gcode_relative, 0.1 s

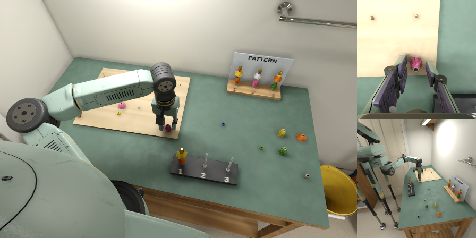R 613 6 46, 0 0 -100, 0 -100 0, 35. Base. Camera 178 -151 738, 56 15 -82, 22 -97 -2

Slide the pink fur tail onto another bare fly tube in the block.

G91 G1 X0.1 Y-0.2 Z-1.9
